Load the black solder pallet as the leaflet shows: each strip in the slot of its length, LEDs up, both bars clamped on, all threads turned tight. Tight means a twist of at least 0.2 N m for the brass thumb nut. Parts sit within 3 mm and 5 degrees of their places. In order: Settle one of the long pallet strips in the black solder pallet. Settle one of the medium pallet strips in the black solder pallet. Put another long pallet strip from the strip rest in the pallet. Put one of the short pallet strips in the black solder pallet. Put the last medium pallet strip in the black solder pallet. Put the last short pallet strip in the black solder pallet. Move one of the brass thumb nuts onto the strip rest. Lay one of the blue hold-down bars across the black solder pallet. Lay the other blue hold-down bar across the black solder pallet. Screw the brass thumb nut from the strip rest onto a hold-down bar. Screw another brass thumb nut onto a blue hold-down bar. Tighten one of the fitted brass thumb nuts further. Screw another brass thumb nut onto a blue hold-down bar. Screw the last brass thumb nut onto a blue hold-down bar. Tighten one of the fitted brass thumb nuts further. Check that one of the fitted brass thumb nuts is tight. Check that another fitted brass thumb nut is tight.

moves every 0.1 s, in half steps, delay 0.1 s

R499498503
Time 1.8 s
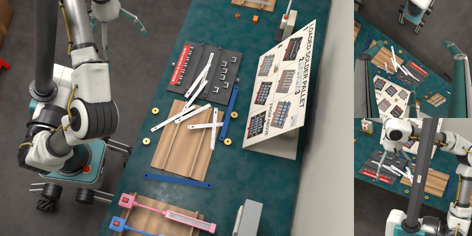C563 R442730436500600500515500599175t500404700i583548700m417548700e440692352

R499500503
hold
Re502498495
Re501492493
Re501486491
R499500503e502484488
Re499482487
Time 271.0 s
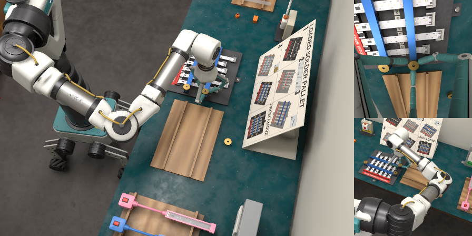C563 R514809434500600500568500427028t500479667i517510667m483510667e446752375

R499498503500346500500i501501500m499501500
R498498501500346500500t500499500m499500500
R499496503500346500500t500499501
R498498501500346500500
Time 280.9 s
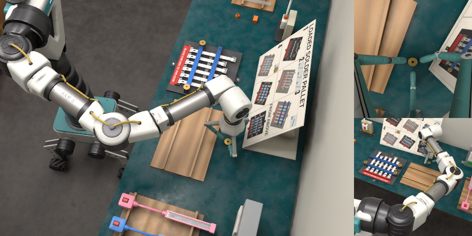C563 R534813384500600500592500461038t500475667i522513667m478513667e443737364

R498518501
hold
hold
hold
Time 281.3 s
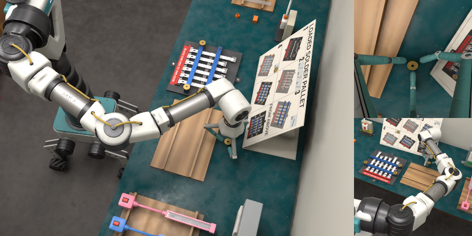C563 R534817384500600499593500462038t500475667i522513667m478513667e443739365

hold
R499498503
Rt500503500i498499500m502499500
Rt500505500i496498500m504498500
Rt500505500i496498500m504498500
Rt500505500i496498500m504497500
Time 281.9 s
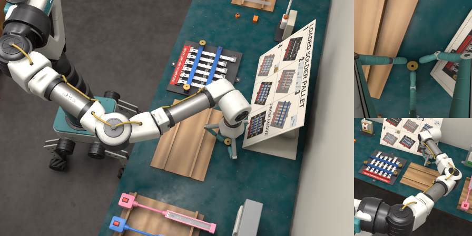C563 R534817384500600500593500462033t500478667i520511667m480512667e443739365

Rt500505500i496498500m504497500
Rt500505500i496498500m504498500
Rt500499500i496498500m500501500
Rt500502499i498498499m503498499
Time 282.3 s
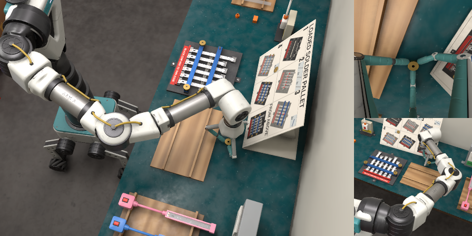C563 R534817384500600500593500462023t500484668i516509668m484509668e443739365

Rt500506496i494496496m507495496
Rt500508495i493496495m509494495
Rt500507496m507495496
Ri494496497
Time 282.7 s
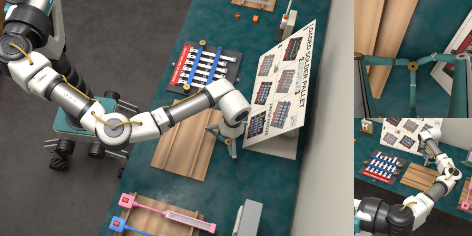C563 R534817384500600500593500462020t500484666i514509667m485509667e443739365

hold
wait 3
R496496502
hold
hold
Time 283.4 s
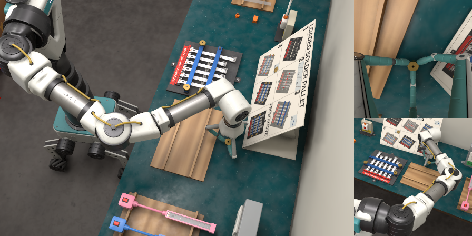C563 R534817384500600500593500462020t500485666i514509666m485509667e443739365

hold
R496478502
R497458503500498500500
R497430514500484500500
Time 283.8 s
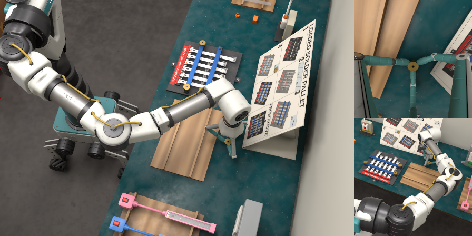C563 R534816384500600500593500462020t500485666i514509666m485509667e443739364

R498416531500466500500t500506498i495495497m507494496e510460502
R499426559500434500500e516464513
R496450584501404502500e521474524
R496474604501380502500e525486533
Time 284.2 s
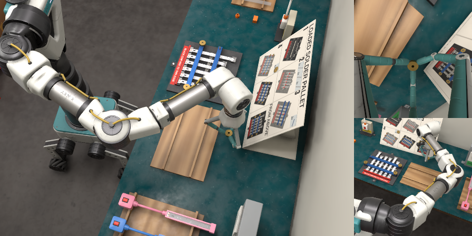C563 R534804389500600500599500484020t500484667i514508666m486508667e444734364

R497488612500370500500t500507496e527492539
R496492614500366500500t500508496i493495496m508493495e529496542
R494496615500366500500t500509495i491494495m509492494e528498547
R494498615500364500500e530498550
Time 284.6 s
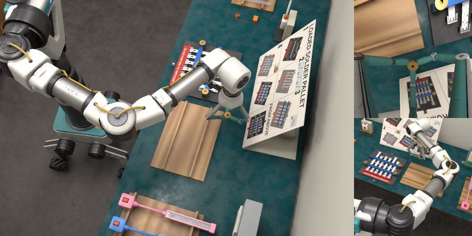C563 R533803406500600500586500552020t500484667i514508666m486508667e448732369

R496498614500364500500e531496554
R496496614500364500500e530496557
R497498616500364500500e530496561
R497496616500364500500e529496564
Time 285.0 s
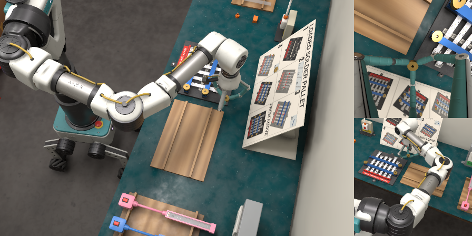C563 R533803424500600500528500596020t500484667i514508666m486508667e452731377

R496496614500364500500e529494568
R496498614500364500500e528494571
R496498614500366500500e527494573
R496498614500366500500e524496577
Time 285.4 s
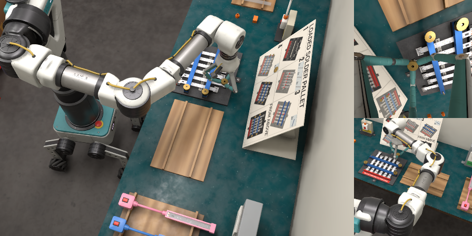C563 R533803442500600500455500589020t500484667i514508666m485508667e457730388

R496496614502364499500e523496579
R496496614502364499500e520494585
R496496614502364499500e518494588
R496498614499364498500e515494593
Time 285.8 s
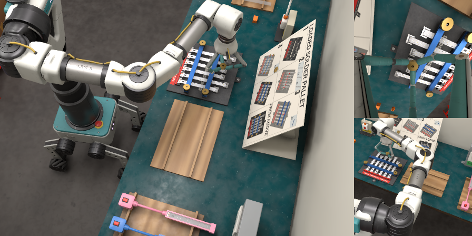C563 R532803460500600500407499536020t500484667i514508666m485508667e461729400

R496498614499364498500e512496597
R495500611499370498500e509496598
R495504602499378498500e505498594
R495510582500402500500t500510495i493493496
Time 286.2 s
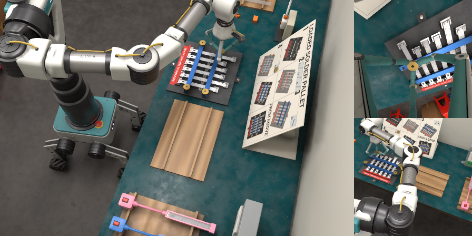C563 R532803478500600500407500464020t500484667i514508666m485508667e463728415

R496516558502430499500
R497516534502458499500
Rt500508496i494495497m507493496
Rt500507497i496496498m506494497
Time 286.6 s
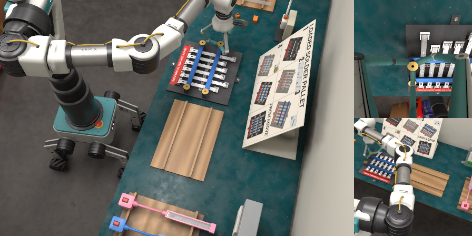C563 R532805487500600500427500432020t500484667i514508666m486508667e463728425

Rt500507496
hold
Rm506494496
hold
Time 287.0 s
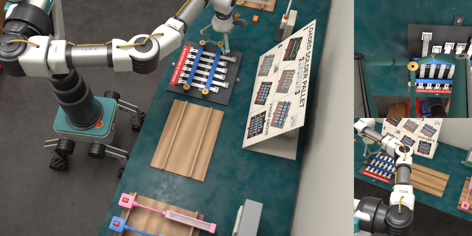C563 R532806488500600500428500430020t500484667i515508667m485508667e463729425

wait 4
R497504499498496501500
R497510499498494501500
R498514501498494501500
R496512502
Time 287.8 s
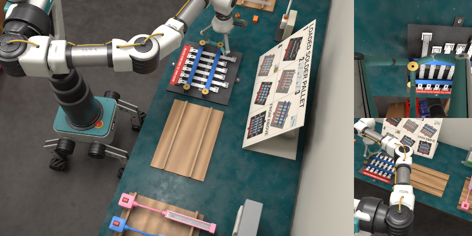C563 R532807487500600500430500429020t500484667i515508667m485508667e463729426

hold
hold
R498500501
hold
hold
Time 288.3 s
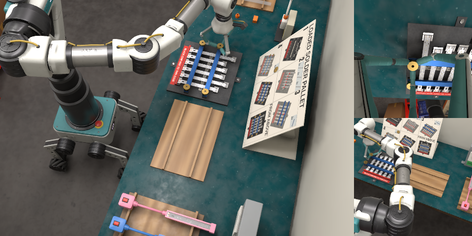C563 R532808487500600500431500428020t500484667i514508667m485508667e463730426

hold
R498500501
R498502501500508500500
R498504501500546500500
R496504502499592498500
R496504502499626498500e500510506
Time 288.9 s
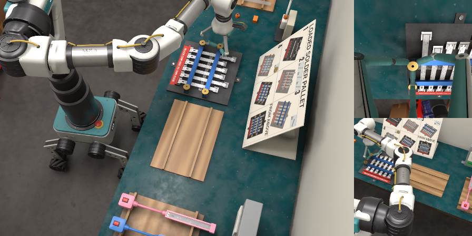C563 R532809487500600500422500437020t500484667i514508667m485508667e463730426

R498500501499642498500t500508496
R498500501500650500500i495495497m506493496
R498500501500652500500t500509495i494495496m507492495e499506509
R498500501500652500500t500510494i492494495m508492494
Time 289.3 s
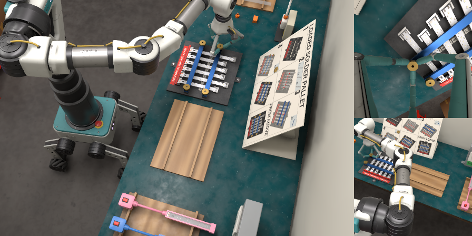C563 R532809487500600500400500509020t500484667i515507667m485508667e463732426

R498500501500652500500m509492494
R498500501499654498500t500509495
R498498501499654498500e499508507
R498498501500654500500
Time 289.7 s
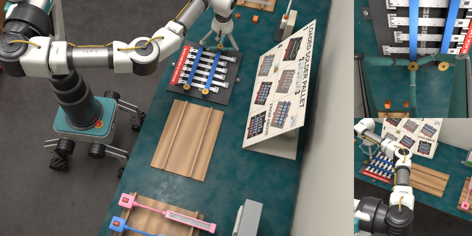C563 R532810487500600499440500580020t500484666i514508666m486508666e462733427

R498498501500654500500
R498500501500654500500
R498500501499654498500e499510507
R498500501499652498500
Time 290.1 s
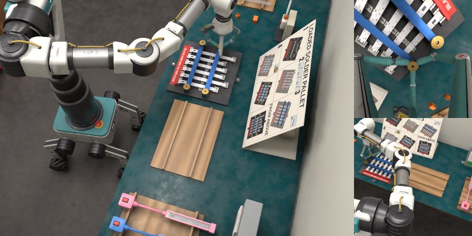C563 R532810487500600499519501598020t500484666i514508666m486508666e462735427

R498498501499652498500
R498500501500652500500
R498500501500654500500e495512509
R498500501499654498500
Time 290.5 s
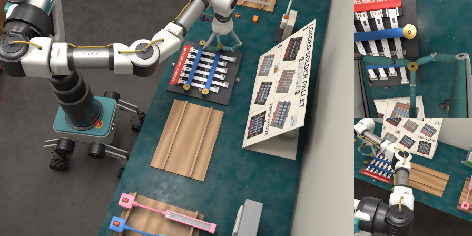C563 R532810487500600499586501552020t500484666i514507666m486508666e462737428

R498498501499654498500
R498498501499654498500m508491495
R498500501499652498500e494514507
R498500501499652498500
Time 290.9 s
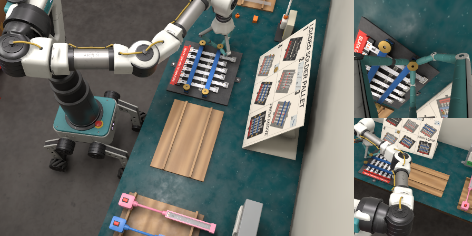C563 R532810487499600499596500471020t500484666i514507666m486507666e461739429

R498498501499652498500
R498500501499654498500
R496500502499654498500e493518509
R496500502499654498500
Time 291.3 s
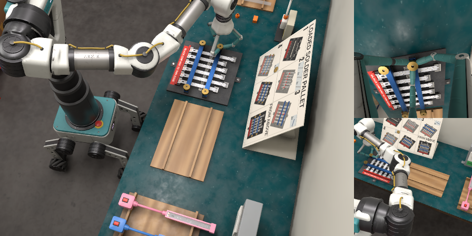C563 R532810487500600499542499409020t500484666i514507666m485507666e460742430

R498500501499646498500
R498500501500606500500
R498498501500562500500
hold
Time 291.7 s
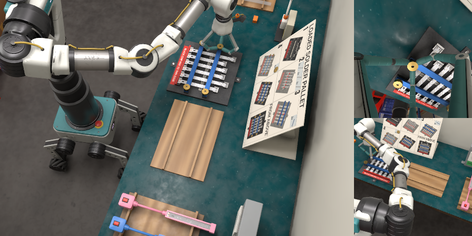C563 R532810487500600500472499404020t500484666i514507666m485507666e460745431

hold
hold
hold
R498500501500496500500t500508497i495496498m506494497
R498498501500484500500t500503499i498498499m502498499
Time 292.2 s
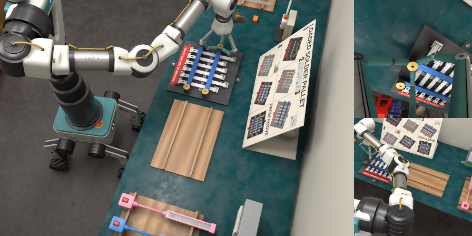C563 R532810487500600500466499406020t500484666i514507666m485507666e459745431

R498496501500444500500t500499500i501500500m499500500
R498494501500398500500t500499500i501500500e506478493
R496494502500364500500t500498500i502500500m499501500
R496494502500346500500t500498500i502501500m498502500
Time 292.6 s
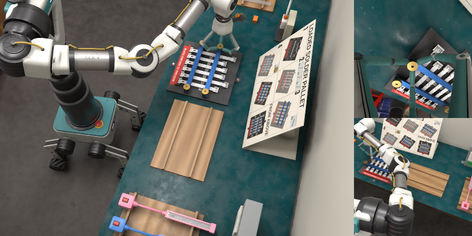C563 R532810487500600500489499401023t500482667i515508667m484507667e460745431

R496496502500340500500t500498499
R497498503500336500500e507476495
R499496503500336500500t500499500i501501500m499501500
R499496503501336502500
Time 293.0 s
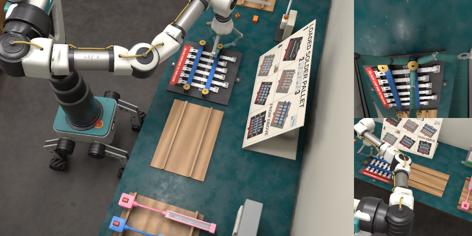C563 R532809487500600499568499427028t500479666i517509667m482509667e461741429

R498498501501336502500t500499501
R498498501501336502500i501501501m500501501e504480500
R498498501500336500500
R498496501500336500500
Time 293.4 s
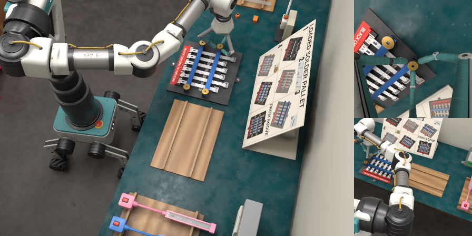C563 R532809487500600500600500508030t500478667i518510667m481510667e461738428

R498496501500336500500
R496496502500336500500e505482502
R496498502500336500500
R496498502500338500500
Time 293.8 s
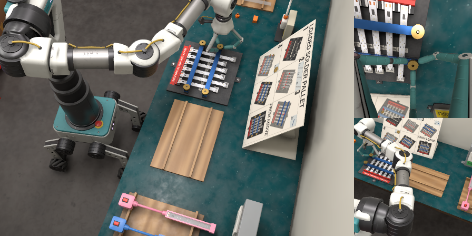C563 R532809487500600500556500583031t500478667i519511668m481511668e462736427

R499498503500338500500
R499498503500336500500e502486506
R497498503500336500500
R496498502499336498500
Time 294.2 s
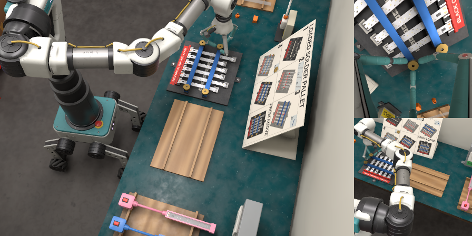C563 R532809487500600500471500596031t500478667i519511668m481511668e462734426

R496498502499336498500
R498496501499336498500e502492506
R499496503498336501500
R499498503498336501500
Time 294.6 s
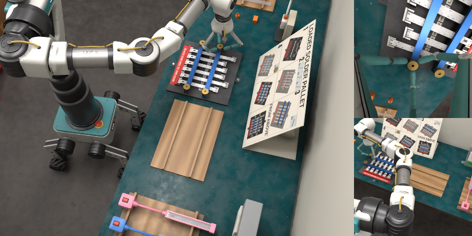C563 R532809488500600500407500537031t500478667i519511668m481511668e463732426

R497500503500336500500e500492506
R496504502500344500500
R497502499500386500500
R498502501499434498500
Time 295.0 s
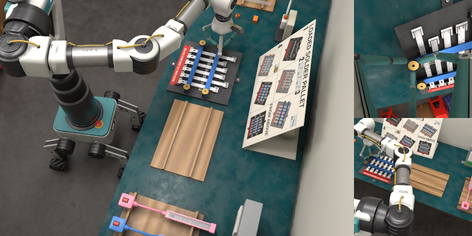C563 R532809488500600500413500451031t500478667i519511668m481511668e463731426

hold
hold
hold
hold
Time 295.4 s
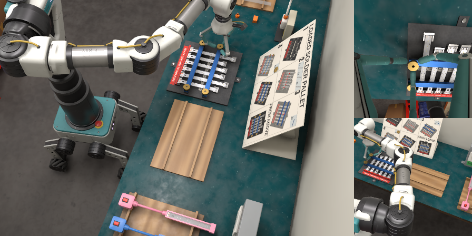C563 R532810488501600500430500428031t500478667i519511668m481511668e463731426

R496498502500504500500t500502501i497499500m503498500
R496498502500514500500t500504501i496498500m504497500
R498498501500554500500t500505500i496497500m505497500
R498498501500596500500t500506500i496497500m505498500e499502509
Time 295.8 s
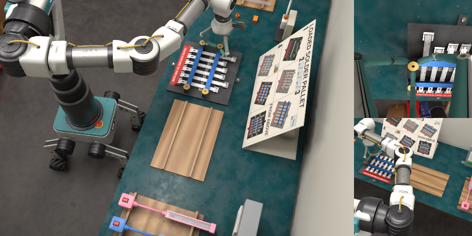C563 R532810488501600500427500431024t500481668i516509668m484509668e463731426

R496498502500630500500t500501499i499500499m501500499
R497498503500646500500t500505497i493498496m506495496
R497500503500652500500t500510493i487494492m512491492e497508508
R499498503502652499500t500514492i483492490m516489490
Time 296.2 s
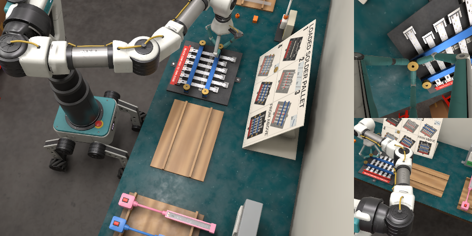C563 R532810487500600500400500492021t500484667i515508667m486509667e463731426

R499496503502654499500
R498496501500654500500t500512493m514489491e499508507
R498496501500654500500m513489491
R498496501500654500500
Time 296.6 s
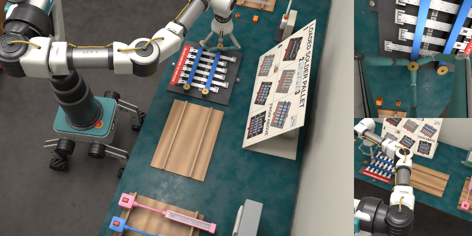C563 R532810488500600500428500569019t500484666i514508666m488509667e462733426

R498496501500654500500e498508510
R498496501500654500500
R496496502500654500500
R496496502500654500500e498510510
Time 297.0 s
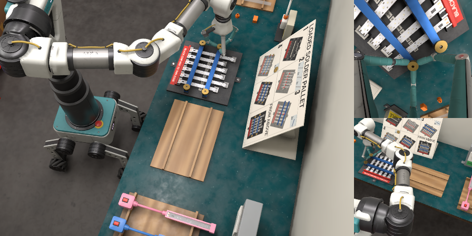C563 R532810487500600500503500600019t500484666i514508666m487509667e462734426

R498496501502656499500
R498496501502656499500
R496496502502654499500e499514509
R496496502500654500500
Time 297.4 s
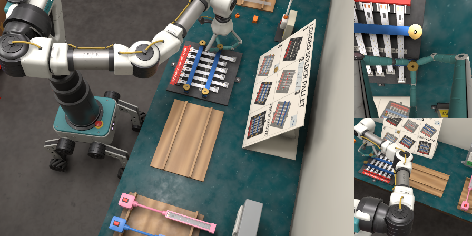C563 R532810487500600500577500564019t500484666i513509666m487509667e462737426

R497496503500654500500
R497496503500654500500e497512512
R496496502500654500500i486491492m513488491
R496496502500654500500
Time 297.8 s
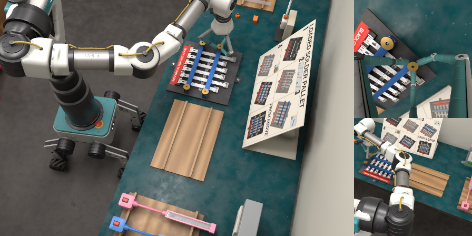C563 R532810487500600500599500485019t500484666i513509666m487509667e461739427

R496496502500654500500e496514510
R497496503499656498500
R497498503499654498500
R497496503499654498500
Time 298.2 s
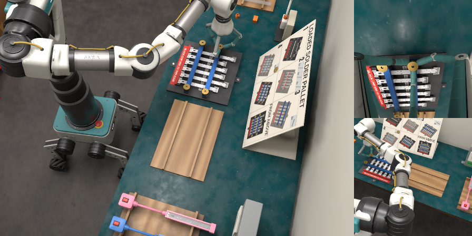C563 R532810487500600500554500416019t500484666i513508666m487508667e461742428

R497496503502654499500e493518514
R497498503502648499500
R497496503500608500500
hold
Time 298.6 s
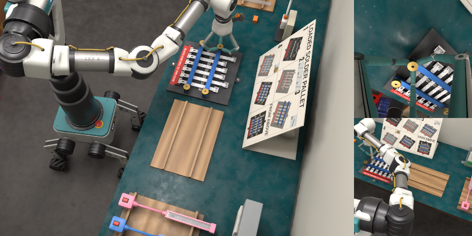C563 R532810487500600500484500401019t500484666i513508666m487508667e459745430

hold
R499496503499510498500
hold
hold
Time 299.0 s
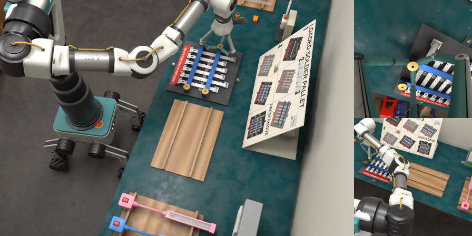C563 R532810487500600500458500409019t500484666i513509666m487508667e459746431

hold
R497496503498494501500t500509495i490492494m511491493
R497496503498484501500t500503498i496497498m504497498
R497494503498444501500t500499500i500500501m500500501
R499492503500402500500t500499500i501500500m499500500e508478494
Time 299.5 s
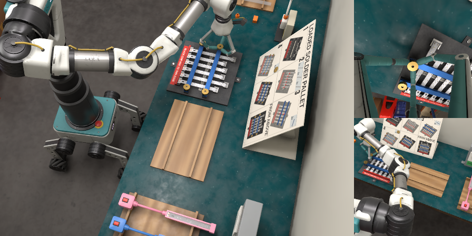C563 R532810487500600500459500409020t500484667i514509667m487508667e459746431

R499492503500368500500t500498500i501500500m499501500e509474490
R498494501500354500500t500498500i501500499m499501499e509472490
R498496501500348500500t500497500i502501499m498502499
R498496501498348501500t500498500
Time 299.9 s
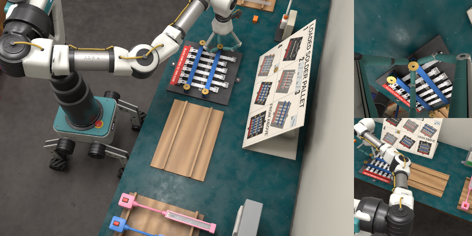C563 R532809488500600500519500402025t500481667i516510667m484509668e460743429

R498498501500346500500i502501500m498501500
R498498501500346500500e505480496
R496498502500346500500t500499500
R498498501500346500500
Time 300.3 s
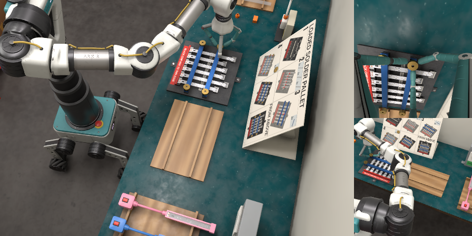C563 R532809488500600500586500448029t500479667i518511667m482511667e461740428

R498496501500346500500
R498496501498346501500e501480502
R496498502498346501500t500500501i501500501
R498498501498346501500
